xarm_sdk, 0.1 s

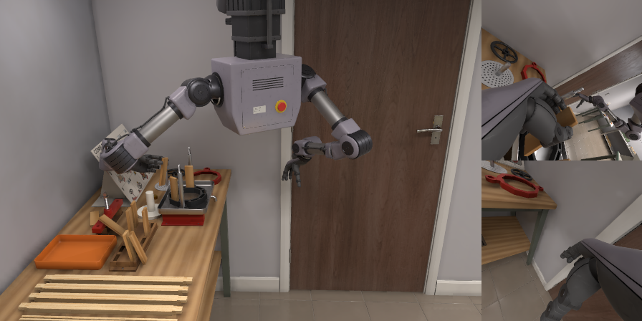R 161 -270 31, -9 14 -99, 100 2 -9, 96, tips 15 -12 123, 26 105 124, 5 106 125, -16 106 122, -40 102 103. L 268 310 208, -72 -69 -5, -68 69 26, 30, tips 15 -24 124, 22 -69 125, 5 -69 125, -12 -43 56, -28 -40 51. Base. Camera -1310 704 815, 84 -40 -36, -44 -90 -3
right.set_servo_cartesian([161.5, -269.7, 31.0, -175.0, -7.9, 90.6])
right.set_gripper_position(850)
right.move_thumb(15.0, -12.1, 123.1)
right.move_index(25.9, 105.4, 124.4)
right.move_middle(5.0, 106.3, 125.3)
right.move_ring(-16.1, 106.2, 121.7)
right.move_little(-39.7, 102.0, 103.2)
left.set_servo_cartesian([268.4, 309.7, 207.7, 100.1, -74.8, -55.8])
left.set_gripper_position(265)
left.move_thumb(15.1, -23.9, 124.1)
left.move_index(22.4, -68.8, 125.1)
left.move_middle(5.0, -68.8, 125.1)
left.move_ring(-11.8, -42.7, 55.8)
left.move_little(-27.8, -40.4, 51.1)
base.move(0.0, 0.0, 0.0)

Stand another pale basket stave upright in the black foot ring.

right.set_servo_cartesian([161.6, -269.6, 31.0, -175.0, -8.0, 90.6])
right.move_thumb(15.0, -12.0, 123.1)
right.move_ring(-16.1, 106.2, 121.8)
left.set_servo_cartesian([258.7, 293.6, 195.9, 104.6, -85.4, -61.9])
left.set_gripper_position(136)
left.move_thumb(19.2, -54.9, 113.0)
left.move_index(21.4, -52.8, 120.2)
left.move_middle(5.0, -53.9, 119.2)
left.move_ring(-11.7, -42.8, 55.8)
left.move_little(-27.6, -40.5, 51.1)
base.move(0.0, -0.2, 0.0)
